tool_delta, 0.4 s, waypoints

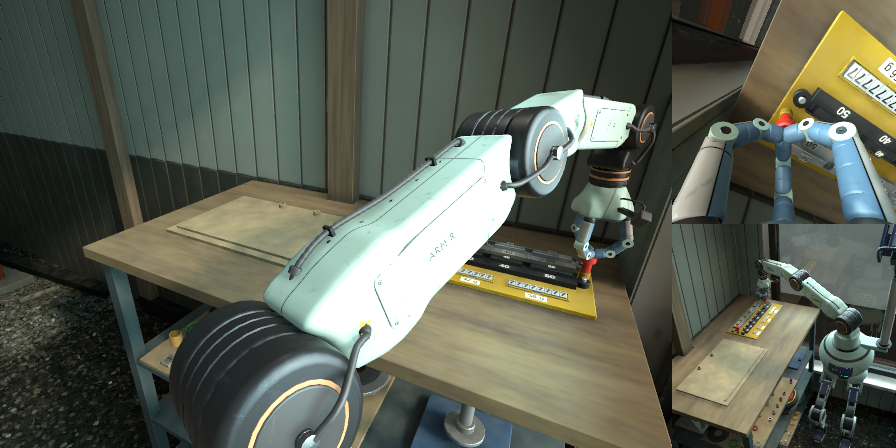R 500 352 656, 6 100 -2, -89 6 45, 0, tips 0 -7 132, 6 3 131, -7 3 132. Base. Camera 414, 0 40 92, 100 0 0

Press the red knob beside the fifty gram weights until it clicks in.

R500501522500501500500t500505496i493496495m507497495 B500500500
